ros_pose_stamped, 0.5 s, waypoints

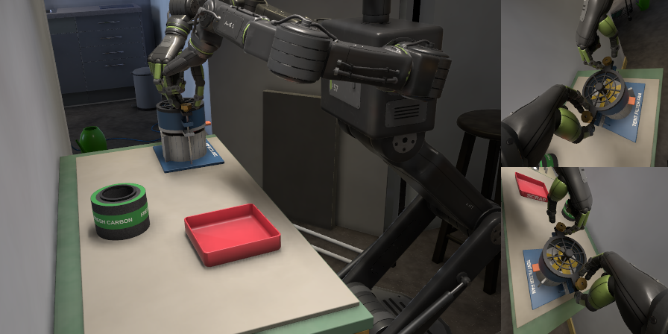R 478 -232 171, -1 0 -100, 72 69 -1, 30, tips 15 24 124, 24 69 125, 6 70 125, -10 40 66, -21 39 59. L 472 -71 173, 0 0 -100, -74 67 0, 30, tips 15 -24 124, 23 -69 125, 6 -69 125, -10 -40 66, -21 -39 59. Base. Camera 672 1103 486, -26 -89 -38, -95 30 -4
right_pose: {position: {x: 0.4783, y: -0.2320, z: 0.1707}, orientation: {x: -0.394, y: -0.919, z: 0.003, w: 0.005}}
right_gripper: {position: 0.0305}
right_thumb: {thumb_x: 0.0148, thumb_y: 0.0239, thumb_z: 0.1239}
right_index: {index_x: 0.0242, index_y: 0.0691, index_z: 0.1252}
right_middle: {middle_x: 0.0056, middle_y: 0.0697, middle_z: 0.1246}
right_ring: {ring_x: -0.0095, ring_y: 0.0403, ring_z: 0.0657}
right_little: {little_x: -0.0209, little_y: 0.0388, little_z: 0.0595}
left_pose: {position: {x: 0.4720, y: -0.0714, z: 0.1734}, orientation: {x: 0.408, y: -0.913, z: 0.001, w: 0.001}}
left_gripper: {position: 0.0300}
left_thumb: {thumb_x: 0.0151, thumb_y: -0.0243, thumb_z: 0.1244}
left_index: {index_x: 0.0234, index_y: -0.0691, index_z: 0.1251}
left_middle: {middle_x: 0.0058, middle_y: -0.0693, middle_z: 0.1252}
left_ring: {ring_x: -0.0099, ring_y: -0.0399, ring_z: 0.0659}
left_little: {little_x: -0.0211, little_y: -0.0391, little_z: 0.0593}
base: {forward: 0.0000, left: 0.0000, turn_left: 0.000}

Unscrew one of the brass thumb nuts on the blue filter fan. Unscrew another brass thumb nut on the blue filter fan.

right_pose: {position: {x: 0.4783, y: -0.2322, z: 0.1713}, orientation: {x: -0.764, y: -0.645, z: 0.005, w: 0.006}}
right_gripper: {position: 0.0307}
right_thumb: {thumb_x: 0.0146, thumb_y: 0.0237, thumb_z: 0.1239}
right_index: {index_x: 0.0242, index_y: 0.0682, index_z: 0.1251}
right_ring: {ring_x: -0.0096, ring_y: 0.0401, ring_z: 0.0653}
right_little: {little_x: -0.0207, little_y: 0.0387, little_z: 0.0595}
left_pose: {position: {x: 0.4748, y: -0.0721, z: 0.1722}, orientation: {x: -0.037, y: -0.999, z: 0.004, w: 0.000}}
left_gripper: {position: 0.0295}
left_thumb: {thumb_x: 0.0149, thumb_y: -0.0244, thumb_z: 0.1244}
left_index: {index_x: 0.0234, index_y: -0.0692, index_z: 0.1250}
left_middle: {middle_x: 0.0057, middle_y: -0.0686, middle_z: 0.1251}
left_ring: {ring_x: -0.0099, ring_y: -0.0397, ring_z: 0.0659}
left_little: {little_x: -0.0208, little_y: -0.0392, little_z: 0.0594}
base: {forward: 0.0001, left: 0.0000, turn_left: 0.000}
